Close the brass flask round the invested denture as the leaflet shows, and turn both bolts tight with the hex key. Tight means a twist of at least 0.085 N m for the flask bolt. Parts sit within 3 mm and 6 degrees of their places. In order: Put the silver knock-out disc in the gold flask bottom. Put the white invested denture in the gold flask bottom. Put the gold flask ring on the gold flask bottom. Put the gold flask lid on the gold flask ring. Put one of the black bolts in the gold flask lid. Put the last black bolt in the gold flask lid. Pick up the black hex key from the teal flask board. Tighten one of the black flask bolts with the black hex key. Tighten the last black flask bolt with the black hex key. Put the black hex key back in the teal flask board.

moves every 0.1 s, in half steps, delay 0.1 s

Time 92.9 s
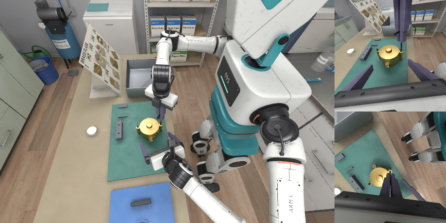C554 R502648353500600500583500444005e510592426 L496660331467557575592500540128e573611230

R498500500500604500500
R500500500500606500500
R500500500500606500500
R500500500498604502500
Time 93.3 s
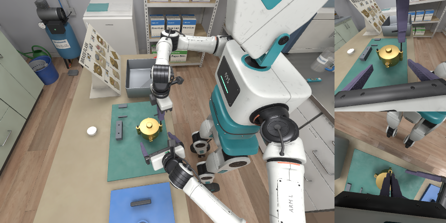C554 R502648353500600501518501402005e510591426 L496660331467557575592500540128e573611230

R500500500498604500500
R500500500500606500500
R500500500500606500500
R500500500500604500500
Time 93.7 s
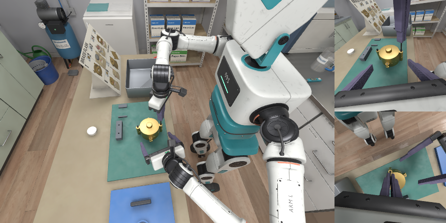C554 R502648353500600501441500419005e510590427 L496660331467557575592500540128e573611230

R500500500498604500500
R500500500498606500500
R500500498500606500500e502486504
R500500498500606500500
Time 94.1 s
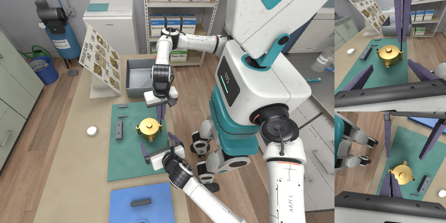C554 R502648353500600500401500488005e511588427 L496660331467557575592500540128e573611230

R500500498500606500500
R500500498498604500500
R500500498498604500500
R500500498498606500500
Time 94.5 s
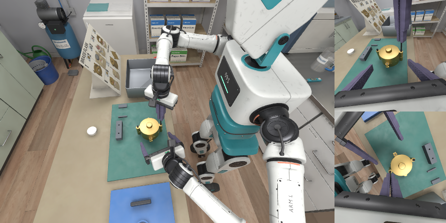C554 R502648353500600500423500563005e511587427 L496660331467557575592500540128e573611230

R500500498500606500500
R500500498500606500500
R500500498500606500500
R500500498498606500500
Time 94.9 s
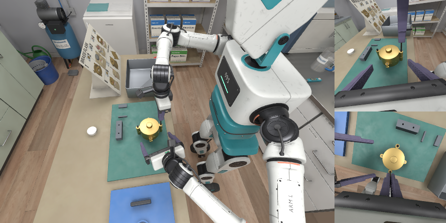C554 R502648353500600500504500600005e511585427 L496660331467557575592500540128e573611230

R500500498498606500500
R500500498500604500500
R500500498500604500500
R500500498500598500500
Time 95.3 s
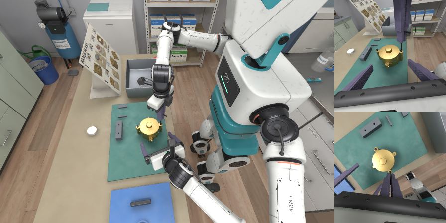C554 R502648353500600500568500573005e511583427 L496660331467557575592500540128e573611230

R500494498498560500500
R500486500498514500500
R500486500498458500500
R500496500500414500500
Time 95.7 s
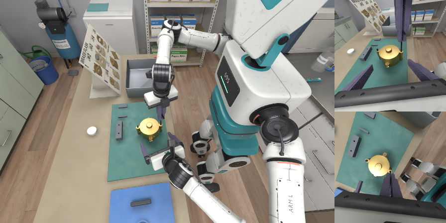C554 R502646353500600499587501549005e512581428 L496660331467557575592500540128e573611230

R500502500502398500500
R500500500502396502500
R500500502500396502500
R500500502500394500500
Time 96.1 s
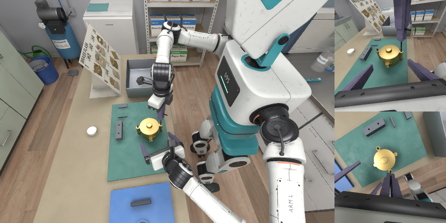C554 R502646353500600500527500596005e511584427 L496660331467557575592500540128e573611230

R500500500500394500500
R500500500500396500500
R500500500500396500500
R500500500500394500500
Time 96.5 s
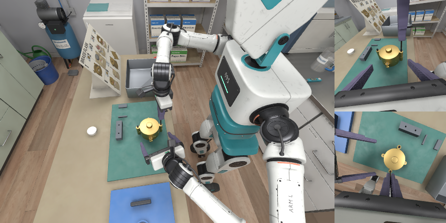C554 R502646353500600500449500586005e511586427 L496660331467557575592500540128e573611230

R500502500500394500500
R500502500500394500500
R500500500500394500500
R500500500500394500500
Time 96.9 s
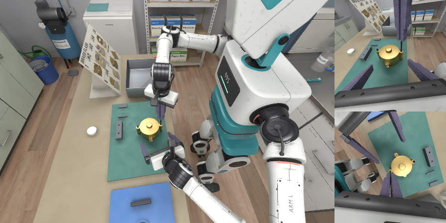C554 R502647353500600500402500521005e511588427 L496660331467557575592500540128e573611230

R498500500500396500500
R498500500500396500500
R500500500500394500500
R500500500500394500500
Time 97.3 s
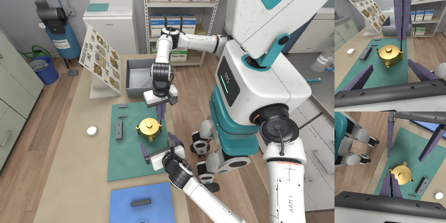C554 R502647353500600500417500444005e510589427 L496660331467557575592500540128e573611230

R500500500500394500500
R500500500500394500500
R500502500500394502500
R500502500500394502500
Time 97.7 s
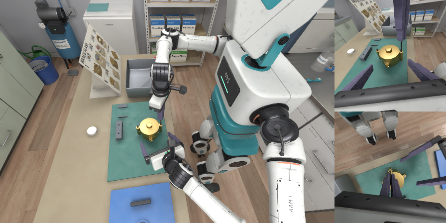C554 R502647353500600500485500401005e510590427 L496660331467557575592500540128e573611230

R500500500502396500500
R500500500502396500500
R500500498500394500500
R500500500500402500500
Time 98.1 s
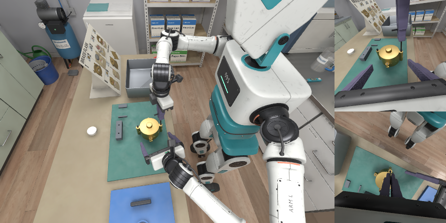C554 R502647353500600500561500421005e510591426 L496660331467557575592500540128e573611230

R500502500500440500500
R500504500500480500500
R500506500
R500508500500500500500
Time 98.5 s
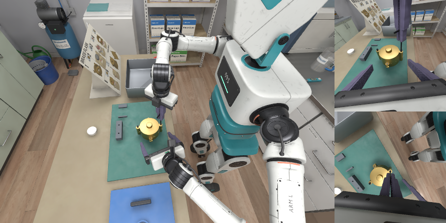C554 R502648353500600500586500449005e510592426 L496660331467557575592500540128e573611230

R500506500
hold
hold
R500500500500546502500
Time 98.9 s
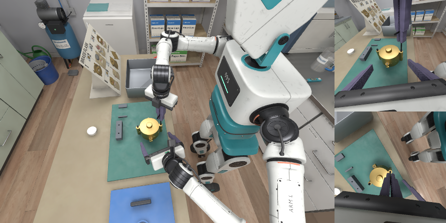C554 R502648353500600500586500449005e510592426 L496660331467557575592500540128e573611230

R500500500500590502500
R498500500500604500500
R498500500498606500500
R500500500498606500500
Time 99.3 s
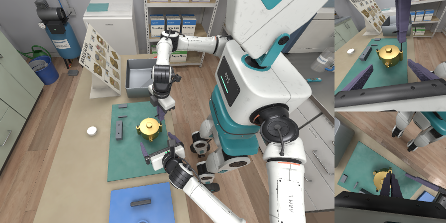C554 R502648353500600501537501407005e510592426 L496660331467557575592500540128e573611230

R500500500500604500500
R500500500500604500500
R500500500500606500500
R500500500498606500500
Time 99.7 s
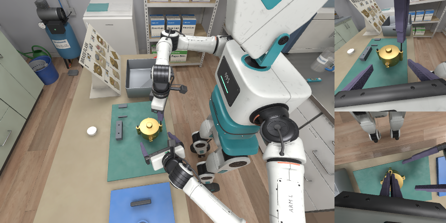C554 R502648353500600501459500409005e510591427 L496660331467557575592500540128e573611230

R500500500500604500500
R500500500500604500500
R500500500500606500500
R500500500500606500500
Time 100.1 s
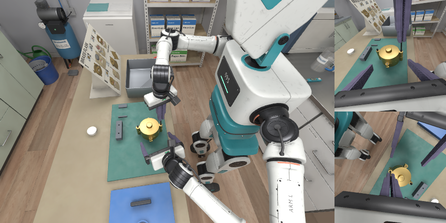C554 R502648353500600500403500477005e510590427 L496660331467557575592500540128e573611230

R500500500500606500500
R500500498500606500500
R500500498500604502500
R500500498500604502500
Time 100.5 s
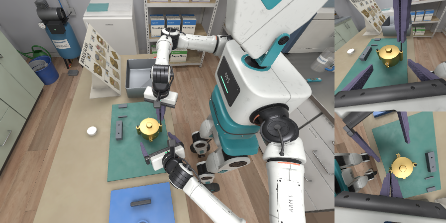C554 R502648353501600501412500547005e510589427 L496660331467557575592500540128e573611230

R500500498498606500500
R500500498498606500500
R500500498498606500500
R500500498500606500500
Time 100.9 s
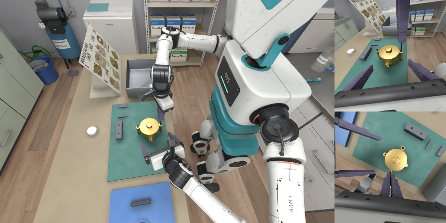C554 R502649353500600500473500596005e511588427 L496660331467557575592500540128e573611230

R500500498500606500500
R500500498500604500500
R500500498498604500500
R500500498498606500500
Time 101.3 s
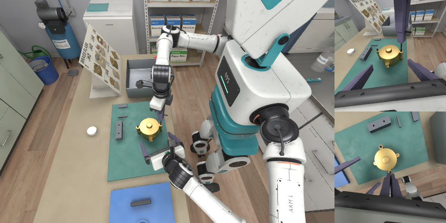C554 R502649353500600500552500586005e511586427 L496660331467557575592500540128e573611230

R500500498500598500500
R500494498500560500500
R500486500498514500500
R500486500498458500500
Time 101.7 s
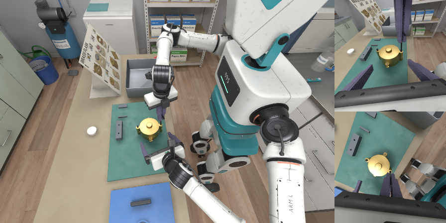C554 R502648353500600500590500544005e511584427 L496660331467557575592500540128e573611230

R500496500500414500500
R500502500500398500500
R500502502500396502500
R500500502500396502500
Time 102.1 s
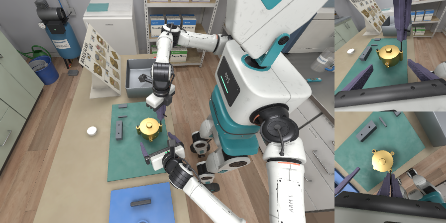C554 R502647353500600499546500589005e511586428 L496660331467557575592500540128e573611230

R500500500500396500500
R500500500500394500500
R500500500500394500500
R500500502500394500500
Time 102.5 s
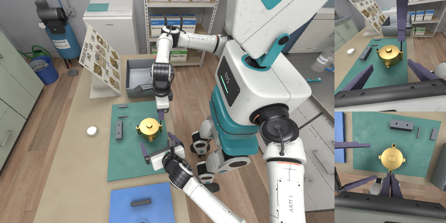C554 R502647353500600500467501594005e511588427 L496660331467557575592500540128e573611230

R500500500500394500500
R500500500500396502500
R500500500500396502500
R500500500500394500500
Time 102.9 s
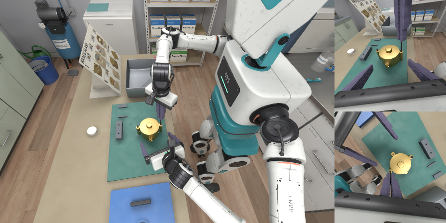C554 R502647353500600500409500541005e510589427 L496660331467557575592500540128e573611230

R498500500500394500500
R498500500500394500500
R500500500502394500500
R500502500500394500500
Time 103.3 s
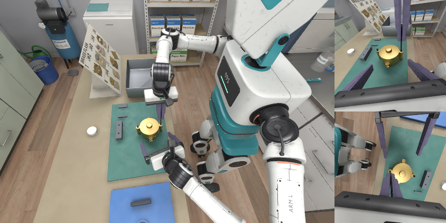C554 R502647353500600500408500461005e510590427 L496660331467557575592500540128e573611230

R500502500500394500500
R500500500500396500500
R500500500500396500500
R500500500500394500500
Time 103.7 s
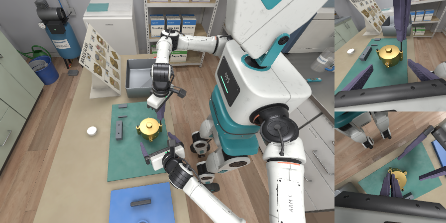C554 R502647353500600500465500406005e510591427 L496660331467557575592500540128e573611230

R500500500502394500500
R500500500502394500500
R500502498500394500500
R500502498498394500500
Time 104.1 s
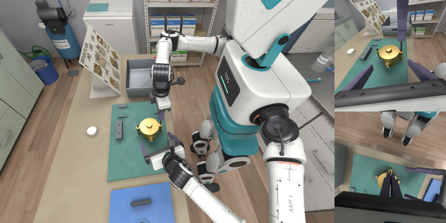C554 R502647353500600501544500410005e510592426 L496660331467557575592500540128e573611230

R500500500500402502500
R500502500500440502500
R500504500500480500500
R500506500
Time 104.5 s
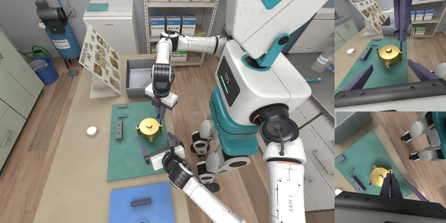C554 R502648353499600500586500449005e510593426 L496660331467557575592500540128e573611230

R500508500
hold
hold
hold
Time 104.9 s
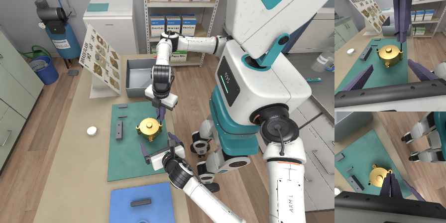C554 R502649353500600500586500449005e510593426 L496660331467557575592500540128e573611230

R500500500500546500500
R500500500500590500500
R500500500500604500500
R500500500500604500500
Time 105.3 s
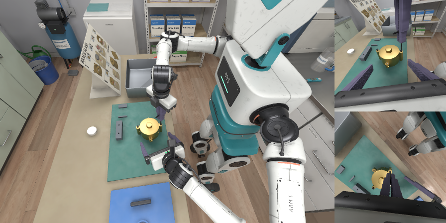C554 R502649353500600500556500417005e510593426 L496660331467557575592500540128e573611230

R500500500500604500500
R500500500500606500500
R500500500498606500500
R500500500498604500500
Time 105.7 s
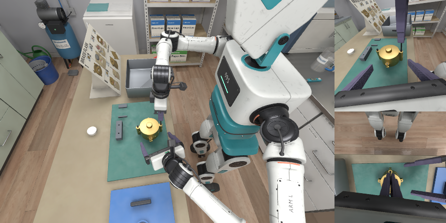C554 R502649353500600501478501403005e510592427 L496660331467557575592500540128e573611230

R500500500500604500500
R500500500500606500500
R500500500500606500500
R500500500500606500500
